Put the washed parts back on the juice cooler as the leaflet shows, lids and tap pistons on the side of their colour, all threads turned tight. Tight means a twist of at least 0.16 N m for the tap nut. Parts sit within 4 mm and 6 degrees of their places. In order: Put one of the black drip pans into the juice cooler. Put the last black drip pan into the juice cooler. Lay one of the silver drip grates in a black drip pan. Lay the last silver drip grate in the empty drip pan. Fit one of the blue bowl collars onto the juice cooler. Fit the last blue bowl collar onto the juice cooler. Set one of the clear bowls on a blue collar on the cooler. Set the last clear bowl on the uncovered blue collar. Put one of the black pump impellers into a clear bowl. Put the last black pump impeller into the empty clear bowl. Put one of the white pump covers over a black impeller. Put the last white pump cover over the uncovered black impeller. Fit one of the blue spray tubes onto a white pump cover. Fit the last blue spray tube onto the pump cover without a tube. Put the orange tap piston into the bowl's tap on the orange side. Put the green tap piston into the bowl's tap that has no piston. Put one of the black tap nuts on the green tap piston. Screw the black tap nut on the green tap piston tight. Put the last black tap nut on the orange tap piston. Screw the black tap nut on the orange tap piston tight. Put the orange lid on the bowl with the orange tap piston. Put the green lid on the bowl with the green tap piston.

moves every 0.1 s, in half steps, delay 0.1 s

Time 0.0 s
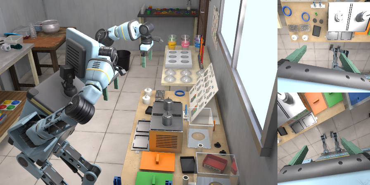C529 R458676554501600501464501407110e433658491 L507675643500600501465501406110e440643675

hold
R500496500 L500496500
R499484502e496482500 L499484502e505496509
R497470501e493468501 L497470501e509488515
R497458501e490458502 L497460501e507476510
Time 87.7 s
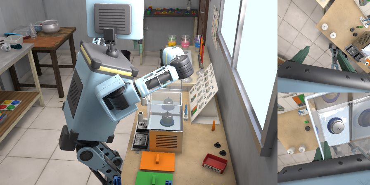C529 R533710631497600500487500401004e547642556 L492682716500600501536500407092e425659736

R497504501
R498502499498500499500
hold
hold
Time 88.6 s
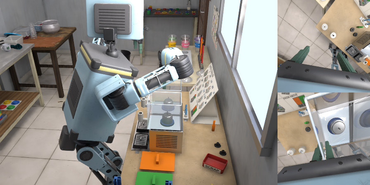C529 R532711631500600501487501401019e547642556 L492682716500600501536500407092e425659736

R499486502
R500458500
R500432500e485462494
R503416497
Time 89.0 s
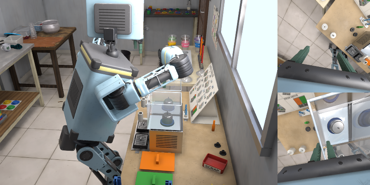C529 R532707631499600500487500401019e546641556 L492682716500600501536500407092e425659736

R518414488498496499515
R543430473499492497500
R567456457500490496500
R583480445499488493500
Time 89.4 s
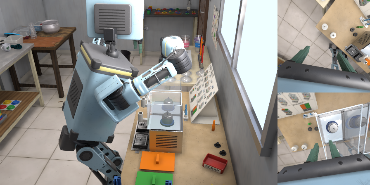C529 R537690628501600500490500400034e544633551 L492682716500600501536500407092e425659736

R588500440499486493500e511508441
R585516437501486494500
R583522436500486491500
R582524433500486491500
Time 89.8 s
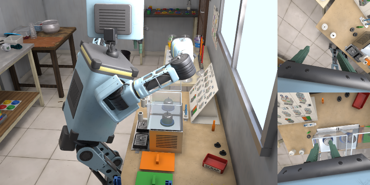C529 R558689613506600500502500400034e548637535 L492682716500600501536500407092e425659736

R579528434501486494500
R573538434501488494500e505528443
R568550436501488494500e502526446
R562560440501488494500
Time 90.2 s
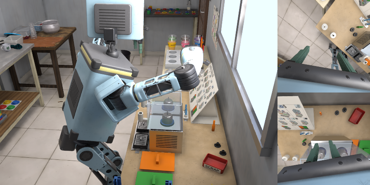C529 R573695601511599502510500401034e549642525 L492682716500600501536500407092e425659736

R556568442501490494500
R555568441501490492500
R553570440501490494500
R551570439501488494500e497538462
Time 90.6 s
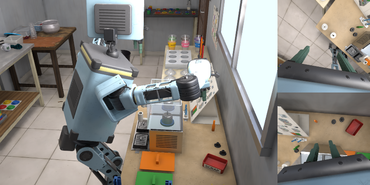C529 R588711586516599504520500402034e549653512 L492682716500600501536500407092e425659736

R549572439501490494500e496534465
R546574441501490494500e495538467
R541580446502490495500e495538472
R538584449502492496500
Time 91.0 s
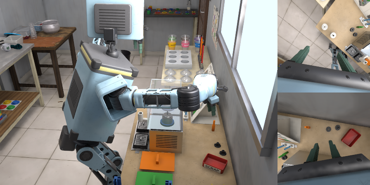C529 R598725575520598505527500404034e549659506 L492682716500600501536500407092e425659736

R534586452502492496500
R533586451502492496500
R533586449502492495500
R532586448502494495500e497538492
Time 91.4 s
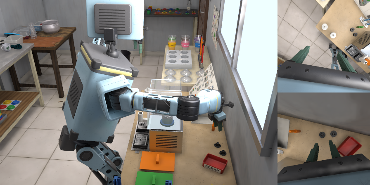C529 R606744564521597508533500406034e548669502 L492682716500600501536500407092e425659736

R527580453500494496500
R522564464500494496500
R515542476501496498500
R507516490
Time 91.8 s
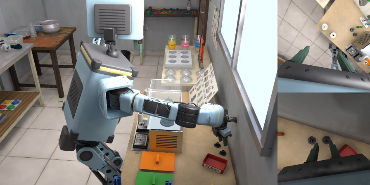C529 R612762554524597510538500407034e547677501 L492682716500600501536500407092e425659736

hold
hold
R500500500
R500512500
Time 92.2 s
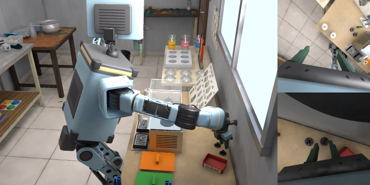C529 R613764552524597510538500408034e547678501 L492682716500600501536500407092e425659736

R500534500
R500546500503500499500
R500542500
R500528500
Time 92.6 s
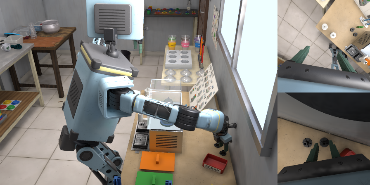C529 R613770552524596511538501408034e547682502 L492682716500600501536500407092e425659736

R500514500
R498508499
hold
hold
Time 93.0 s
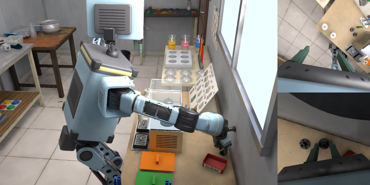C529 R613774552524596511538501408034e547684503 L492682716500600501536500407092e425659736

R500498500500500500466
hold
R500500500
hold
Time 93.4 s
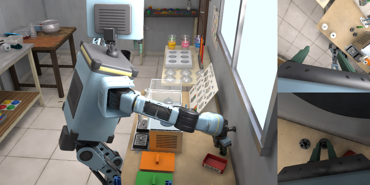C529 R613774552524596511538501408015e547684503 L492682716500600501536500407092e425659736

R500498500
R500480500e502482496
R497458503500498500500
R482448516500490500500
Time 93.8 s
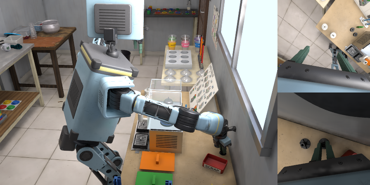C529 R613773552525596511538501408014e548682503 L492682716500600501536500407092e425659736

R466448528500480500500
R453462538499474502500
R446478544499470502500
R443494545500468500500
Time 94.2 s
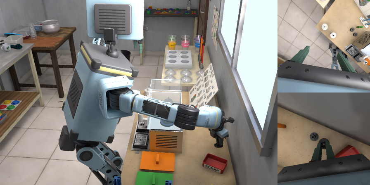C529 R606762558523596514550501413014e546677499 L492682716500600501536500407092e425659736

R442506547500468500500e501494503
R442518547500468500500e506500511
R445524546500470500500e507506514
R453526536500474500500
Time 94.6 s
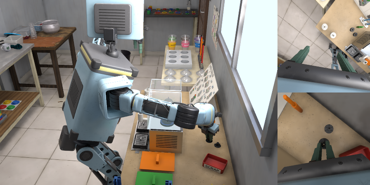C529 R594763568520596519570500428014e546676499 L492682716500600501536500407092e425659736

R466516527502482501500
R482510512501490503500
hold
R500500500500500500500
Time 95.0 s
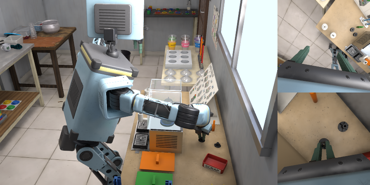C529 R586767574516596522579500439014e547678501 L492682716500600501536500407092e425659736

hold
hold
R502516501
R502532501
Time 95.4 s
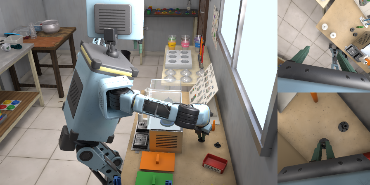C529 R586767574516596522580500439014e547678501 L492682716500600501536500407092e425659736

R500534500
R500524500
R500516500
R502508501
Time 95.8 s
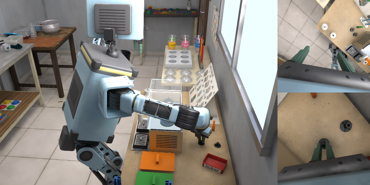C529 R586773574516596522579501439014e548681503 L492682716500600501536500407092e425659736

R500504500
hold
hold
R501502498500500500515
hold
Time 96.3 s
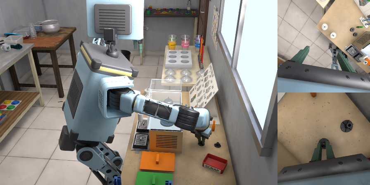C529 R586774574516596522579500439014e548682503 L492682716500600501536500407092e425659736

R500500500
hold
R502486501498502499500
R504466500498506499500
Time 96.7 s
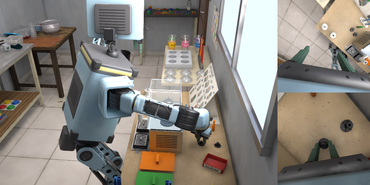C529 R586774574516596522579500439029e548682503 L492682716500600501536500407092e425659736

R515454496497518503505
R532456492494536508500e509474515
R541468492491550509500e512478527
R545480492491558511500e514490537
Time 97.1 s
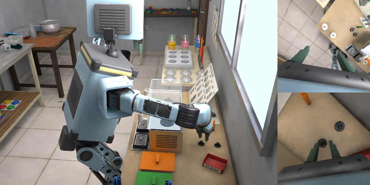C529 R590766573517597517569501428034e548677503 L492682716500600501536500407092e425659736

R546490490492560514500e514500541
R546498490494558515500e514506543
R545502492496558514500e513512545
R545506492496558514500e511516549
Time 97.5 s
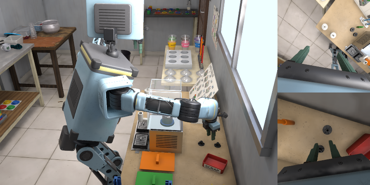C529 R600763571511599505531501405034e551677512 L492682716500600501536500407092e425659736

R541506492497552512500e508518547
R530506496500542511500e505516539
R521502498501528507500
hold
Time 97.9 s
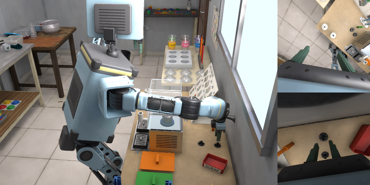C529 R608764570501600501492501400034e553681522 L492682716500600501536500407092e425659736

hold
hold
hold
hold
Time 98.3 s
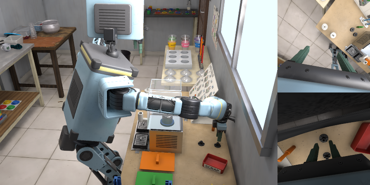C529 R609765569500600501487501401034e553681524 L492682716500600501536500407092e425659736

hold
R503500499
hold
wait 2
R498522499
